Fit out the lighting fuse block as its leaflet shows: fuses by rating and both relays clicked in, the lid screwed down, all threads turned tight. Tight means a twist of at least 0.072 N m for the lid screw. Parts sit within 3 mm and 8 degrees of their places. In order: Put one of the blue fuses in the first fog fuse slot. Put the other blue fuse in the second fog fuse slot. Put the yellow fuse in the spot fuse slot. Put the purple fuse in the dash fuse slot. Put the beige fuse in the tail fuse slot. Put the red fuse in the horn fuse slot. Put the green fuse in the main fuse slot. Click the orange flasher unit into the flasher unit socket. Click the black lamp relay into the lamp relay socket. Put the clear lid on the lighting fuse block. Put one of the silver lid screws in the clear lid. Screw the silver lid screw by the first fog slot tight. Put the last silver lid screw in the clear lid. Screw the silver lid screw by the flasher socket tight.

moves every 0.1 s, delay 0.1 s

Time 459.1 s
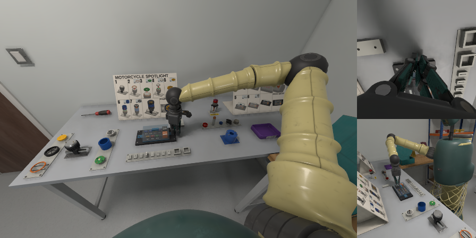C539 R492624374500600500464500407008e606533358 E480539

R494500493499548500500
R493500494499548500500
R493500496500539500500
R496500498500519500500
hold
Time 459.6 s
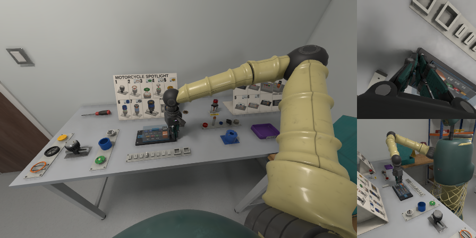C539 R489624371501600500408501462008e602528358 E480539

R499500500500500501500
hold
hold
R499500500500500500514
R500500500500498500507
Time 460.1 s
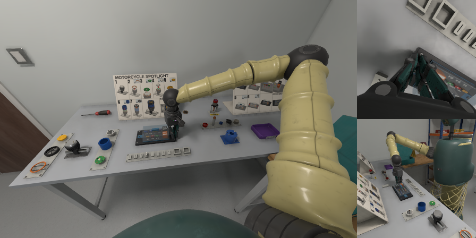C539 R489624371500600500407500463008e602527358 E480539

R503501502500480500500e506509501
R504501503500461500503
R505500505500452500500
R505500506500451500500
R504500507500452500500
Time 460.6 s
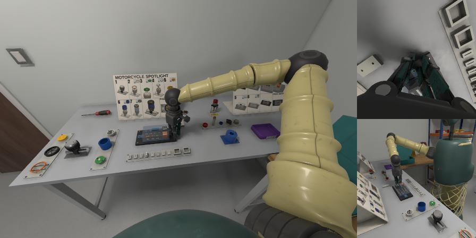C539 R491624373500600500442500418018e605531358 E480539

R502500508500452500500e505512502
R501500508500452500500e503513503
R500500508500452500500e501510503
R498500507500451500500e498509504
R496500507500451500496
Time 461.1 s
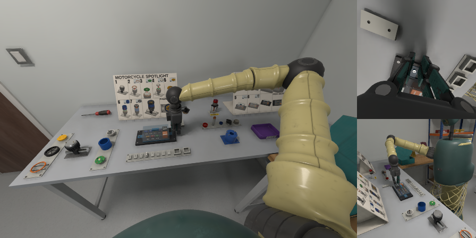C539 R492624377500600500530500405018e607537359 E480539

R494500507500450500500
R493500506500450500500
R492500504500450500500
R492500502500451500500e495507505
R495500501500467500500e497507504
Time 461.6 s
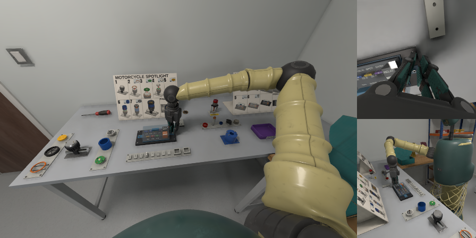C539 R489624381500600500595500470014e605540362 E480539

R498500500500487500486
R501500498501513500500
R506500497501537500500
R507500496500549500500
R507500494499551500500
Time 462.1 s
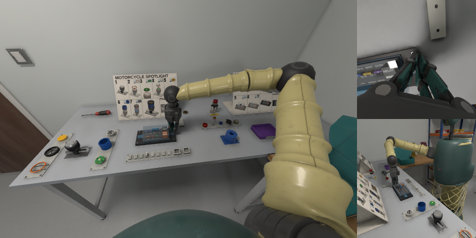C539 R489624381500600501590500456008e605541362 E480539

R505500493500552500500e505494495
R504500492500550500500e503495496
R502500492499550500500e502494497
R501500491499550500500e500492497
R499500491500549500500e497492498
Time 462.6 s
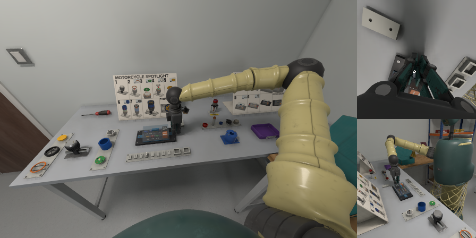C539 R492624377500600500516500401008e607537359 E480539

R497500492500549500500
R496499492499549500500
R495499493499549500500
R493499494500550500500
R492499495500549500500e492492501
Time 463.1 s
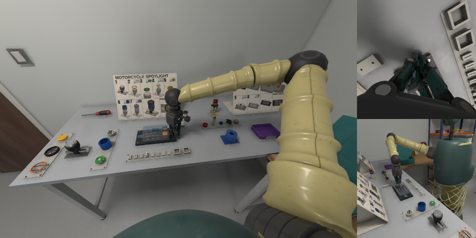C539 R491624372501600500430500428008e605532358 E480539

R494499497500536501500e495495500
R497499499500517501515
R500499501500493500506
R504499503500469500500
R505501504500455501503
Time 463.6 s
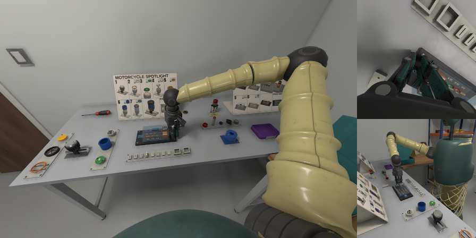C539 R490624372501600499413500451014e603529358 E480539

R505500505500452501500
R505500507500451500500e508513501
R503500508500451500500e506513502
R501500508500452500500e503510502
R500500508501451500500e500510503
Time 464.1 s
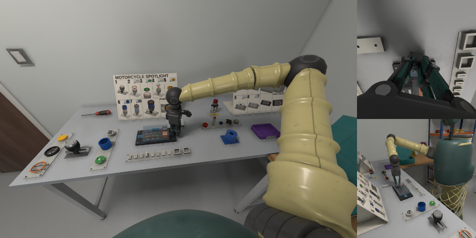C539 R492624375500600500486500401019e607535359 E480539

R498501507500452500500
R497500507500452500496
R495500507500451500500
R494500506500450500500
R493500505500450500500
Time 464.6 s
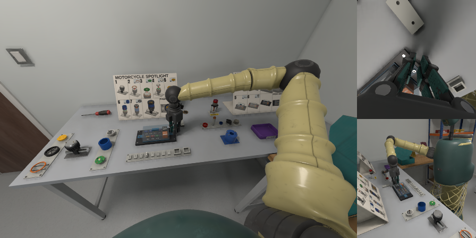C539 R491624380500600500572500430015e606539360 E480539

R492500503500450500500e495509506
R492500502500458500500
R496500501500478500500
R500500499500502500486
R504500497501529500500
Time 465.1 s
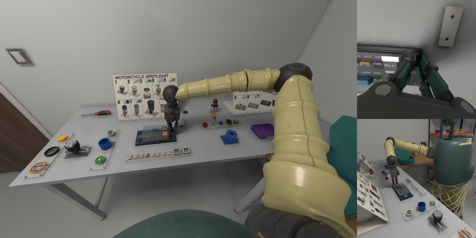C539 R488624381500600500599500489015e604542363 E480539

R507500496501546500500
R507500495500551500500
R506500494499551500500e504497496
R504500493500550500500
R503500492500550500500
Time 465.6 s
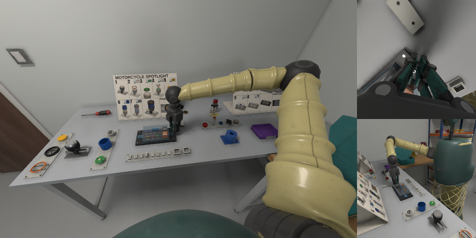C539 R491624379500600500557500418008e607539360 E480539

R502500492499549500500
R500500491499549500500
R498500491499549500500e497491498
R497500492499548500500e495492499
R495500492499548500500e494492500
